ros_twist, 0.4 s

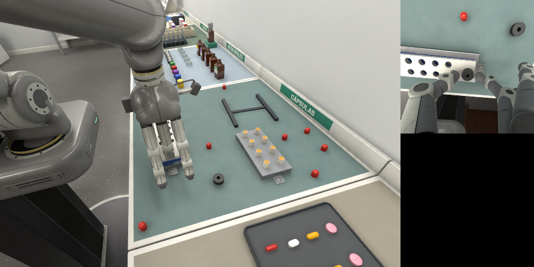R 360 -96 66, 0 0 -100, 3 -100 0, 32, tips 0 -29 176, 30 109 169, 0 27 178, -30 113 167. Base. Camera 361 -472 407, 18 74 -65, 96 -28 -6

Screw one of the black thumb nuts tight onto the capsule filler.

twist: {linear: {x: 0.001, y: 0.000, z: 0.000}, angular: {x: 0.01, y: -0.01, z: 1.90}}
gripper: {position: 0.033}
thumb: {thumb_x: 0.000, thumb_y: 0.000, thumb_z: 0.000}
index: {index_x: 0.000, index_y: 0.028, index_z: -0.022}
middle: {middle_x: 0.000, middle_y: 0.000, middle_z: 0.000}
ring: {ring_x: 0.000, ring_y: 0.027, ring_z: -0.024}
cmd_vel: {linear: {x: 0.000, y: 0.000}, angular: {z: 0.000}}
